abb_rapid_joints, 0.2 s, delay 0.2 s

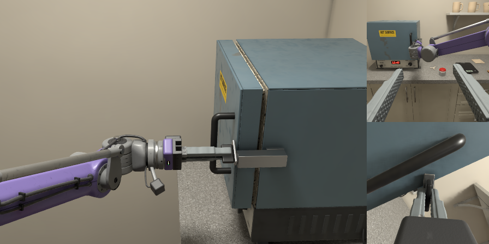R joints 26 13 105 -90 64 39, 416 -626 1203, 0 -100 0, -52 0 85, 8. L joints 18 -8 84 86 108 87, 345 55 1319, -1 -100 -7, -100 0 9, 80. Torso joints 294. Camera -315 -499 1647, 89 -4 -45, -4 -100 0
T_ROB_R: MoveAbsJ [25.9,13.2,105.1,-90.1,64.3,38.7], vmax, fine, tool0;
T_ROB_R: g_MoveTo 8.0;
T_ROB_L: MoveAbsJ [18.3,-7.9,83.7,85.7,108.3,86.7], vmax, fine, tool0;
T_ROB_L: g_MoveTo 80.0;
Set_torso [294.2];

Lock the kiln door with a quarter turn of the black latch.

T_ROB_R: MoveAbsJ [25.9,13.7,105.9,-90.1,64.1,20.6], vmax, fine, tool0;
T_ROB_R: g_MoveTo 6.9;
